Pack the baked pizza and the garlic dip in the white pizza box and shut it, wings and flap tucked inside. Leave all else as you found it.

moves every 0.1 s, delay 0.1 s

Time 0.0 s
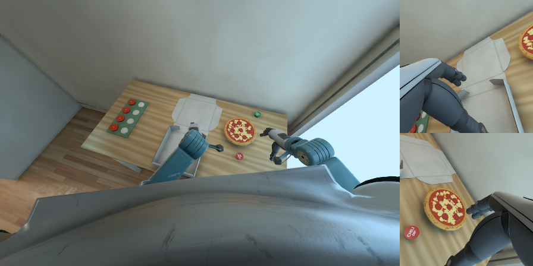C561 R580641313500600500488500599096t515488623i521606624m504606625e610587222 L500638319500600500512500401096t515512623i521394624m504394625e452606243

hold
R501497508498503501500t500506501i500494501m500494500 L506497503502504499500t500494501i500506501m500506500e496500505
R503492520494509503500t500511501i500489501m500488500 L514493507505509498500t500489501i500511501m500512500e489498513
R505489530491513504500t500511501i500488501m500488500 L520491510508513497500t500489501i500512501m500512500e487497516
R505488534490515504500t500512500i500488500m500488500 L523490512509515496500t500488500i500512500m500512500
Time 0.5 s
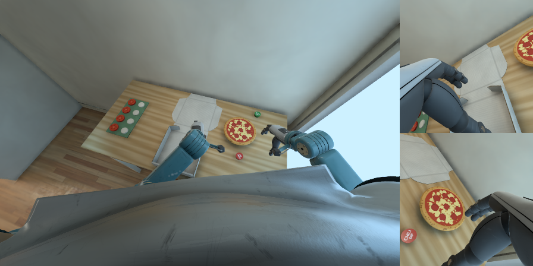C561 R580638318497600494497505600086t515496624i521597626m504598625e609589227 L504636321502600505503505400086t515504624i521403626m504402625e450606246

R505488534490515504500t500512500i500489500m500488500 L524489512509516496500t500488500i500511500m500512500
R505487534490515504500t500512500i500489500m500488500 L525488512509516495500t500489500i500510500m500511500
R506486534490515504500t500505500i500498500m500498500 L525488512509516495500t500490500i500505500m500504500
R506487535490516504500t501517498i500490499m500495499 L524489513509516496500t500499500i500501500m500501500
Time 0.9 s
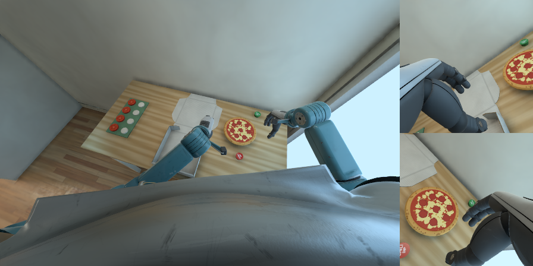C561 R582633333488597481518521596058t515510624i521583626m504583625e606594247 L515631326511598517481519404059t515490624i521417626m504416625e447604252

R506487535490516505500t500503500i500497500m500497500 L524489513509516496500t500496500i500503500m500502500
R506487534490515505500t500510499i500492499m500494499 L524489513509516495500t501485498i500512499m500507499
R506487534490515504500t499495500i500502500m500499500 L523489512509516495500t500499500i500501500m500502500
R506487535490515504500t500496500 L523489512509516496500
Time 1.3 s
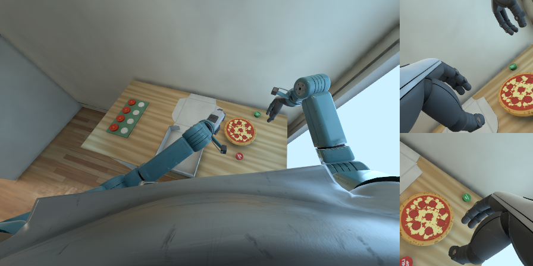C561 R584627347476592470537538585044t515519624i521577625m504579625e601593268 L526627332521594526460533414043t516480624i521424625m504420625e445602258

R506487534490515504500 L524488513509516496500
R506487534490516504500 L525488513509516495500
R506489532491515504500 L523490512509515495500
R505490528492513503500 L520491511508514496500t500501500
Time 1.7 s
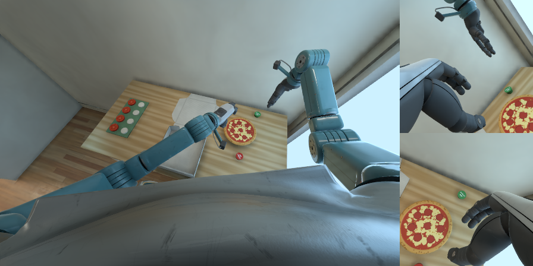C561 R586622361462585463552553567051t515514624i521580625m504580625e595585289 L536621338534588532444546431053t515487624i521419626m504419625e444598267

R503493519495509502500 L513493508506510497500
R501496508
L501500500
R501500499
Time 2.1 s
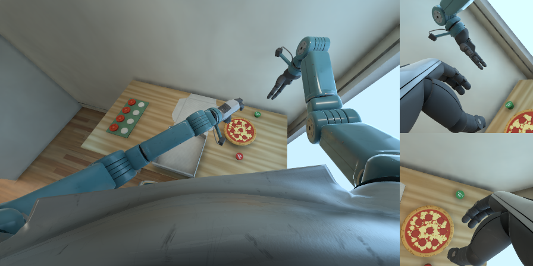C561 R587619368456581462557558558051t515514624i521580625m504580625e591576299 L541619341540585534439553441054t515487624i521419626m504419625e444594274

hold
hold
hold
R500501500
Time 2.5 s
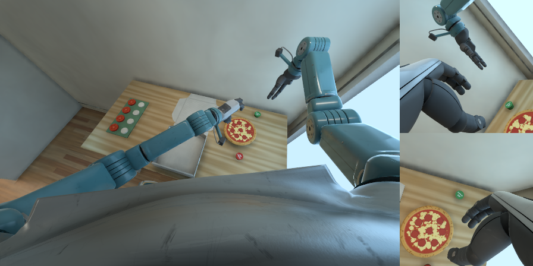C561 R587619368456581462557558558051t515514624i521580625m504580625e591576299 L541619341541585534439553441054t515487624i521419626m504419625e444594274

R500504500e499504501 L500503499e499503501
R500509500e498510501 L500509500e501510499
R499514500e498516501 L500515501e503518497
R499519500e498520501 L500520500e504523495
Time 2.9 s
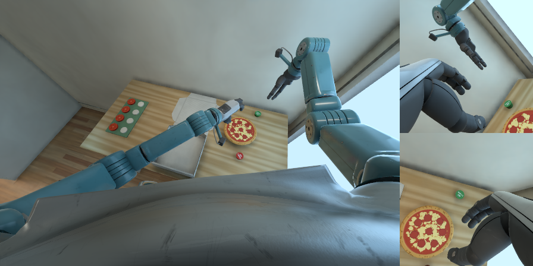C561 R587619368456581462557558558051t515514624i521580625m504580625e591576299 L541619341540585534439553441054t515487624i521419626m504419625e444593274

R500524500e498522501 L500524500e504525495
R501526500e498523501 L500525500e504524496
R500523500e499522501 L500523500e503523497
R500521500e500521501 L500520500e502522498
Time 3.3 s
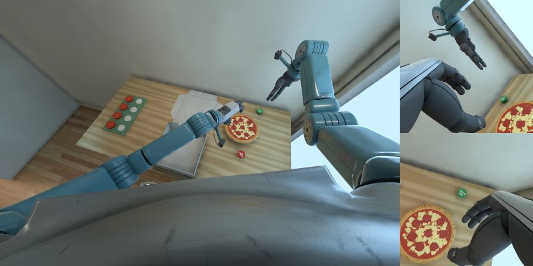C561 R587621367456581462557558558051t515514624i521580625m504580625e590577299 L541621340540585534439553441054t515487624i521419626m504419625e446595271

R500519500e500521501 L500518500e502522499
R500519500e499522501 L500520500e502523498
R500519500499500500500e499522501 L500520500e502523499
R500521500e500522501 L500520500e501523499
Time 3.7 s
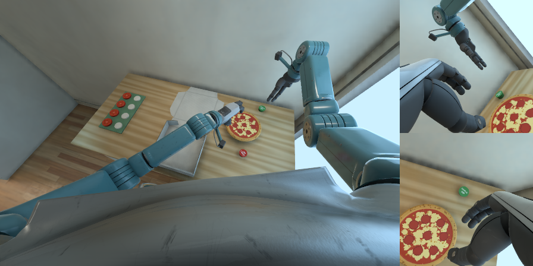C561 R587621366456581462557558558051t515514624i521580625m504580625e590578298 L542621339540585534439553441054t515487624i521419626m504419625e447596269

R500521500e500523501 L500521500e502523499
R500521500e499524500 L500522500e502523498
R500520500e500524500 L500520500e501523499
R500521500e500524500 L500520500e502523499
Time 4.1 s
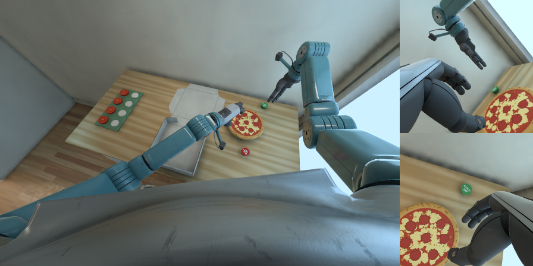C561 R588621364456581462557558558051t515514624i521580625m504580625e590578297 L542621337540585534439553441054t515487624i521419626m504419625e447597267

R500521500e500524500 L500520500e502523499
R500520500e499524500 L500520500499500500500e502523499
R500520500e499524500 L500521500e502524498
R500521500e500524500 L500521500e502524498
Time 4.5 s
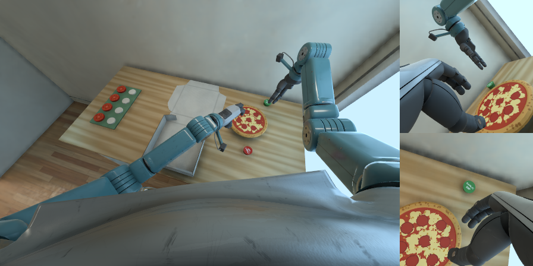C561 R588621362456581462557558558051t515514624i521580625m504580625e590579295 L542621336540585533439552441054t515487624i521419626m504419625e448598264

R500520500e500524501 L500519500e502524498
R500515500e500524501 L500515500e502524499
R499509500e499519502 L500510500e502519499
R500503500501500500500 L500504500501500500500e502509498
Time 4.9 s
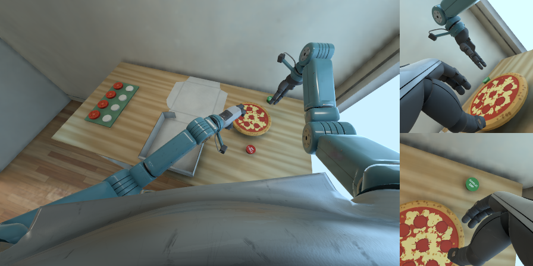C561 R588619360456581462557558558051t515514624i521580625m504580625e590581293 L542619333540585533439552441054t515487624i521419626m504419625e449599261

R500500500
hold
hold
hold
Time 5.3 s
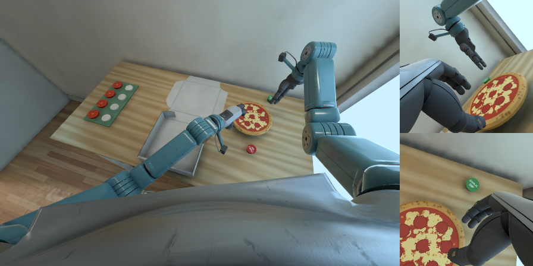C561 R588619360456582462557558558051t515514624i521580625m504580625e590582293 L542619333541585534439553441054t515487624i521419626m504419625e450600261

hold
Re509496499
Re519492497 L500500500
Re524489497
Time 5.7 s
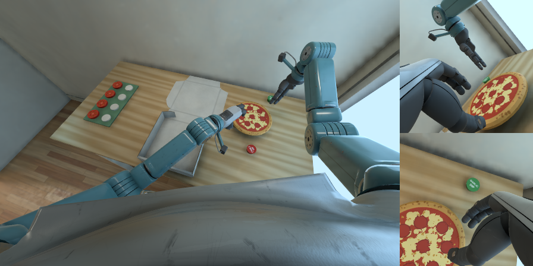C561 R588619360456582462557558558051t515514624i521580625m504580625e591582293 L542619333541585534439553441054t515487624i521419626m504419625e450600261

Re524487498
Re523485498
R500500500e522483499
Re520481500
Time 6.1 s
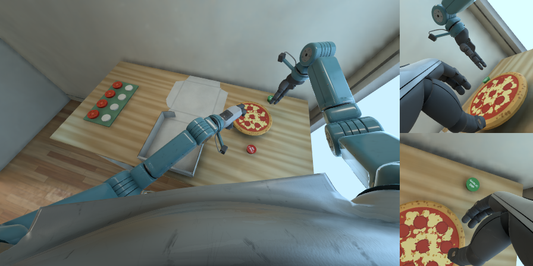C561 R588619360456582462557558558051t515514624i521580625m504580625e601576292 L542619333541585534439553441054t515487624i521419626m504419625e450600261

Re519480500
Re517480501
Re514480502
Re513479502
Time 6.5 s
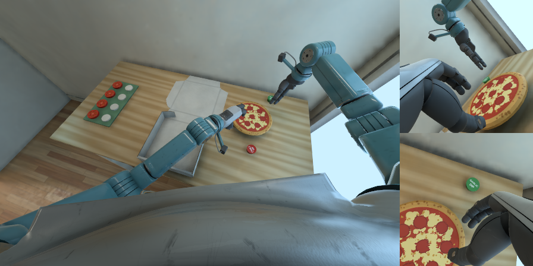C561 R588619360456582462557558558051t515514624i521580625m504580625e609568292 L542619333541585534439553441054t515487624i521419626m504419625e450600261

Re511479503
Re509480503
Re507480504
Re506480504
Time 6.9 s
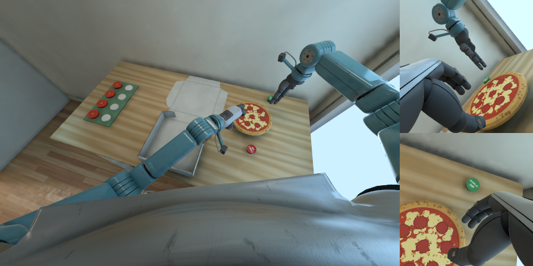C561 R588619360456582462557558558051t515514624i521580625m504580625e614559293 L542619333541585534439553441054t515487624i521419626m504419625e450600261

hold
hold
hold
R502504510496504501500 L505503503502504499500e496495512
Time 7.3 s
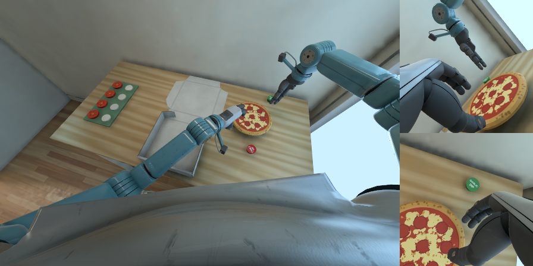C561 R588619360456582462557558558051t515514624i521580625m504580625e616554294 L542619333541585534439553441054t515487624i521419626m504419625e450600261

R503509519494508502500 L510508507504507499500e493489523
R500518519494508503500 L510518510503507499500e497489522
R499526512496506502500 L509525508502505499500e501491516
R498526504498504500500 L507525504502503499500e503493511
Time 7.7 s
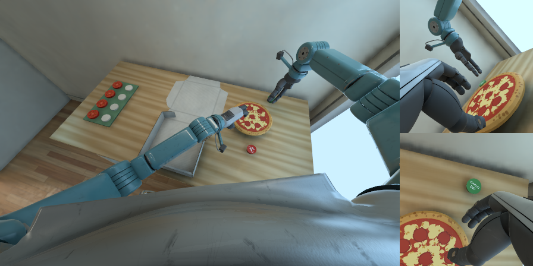C561 R588624366449577461560564548051t515514624i521580625m504580625e607556300 L546624336544583534435556449054t515488624i521419626m504419625e448597267

R498522500 L504521502e504496506
R499513499 L501513500e503498502
R500505500
L500500500
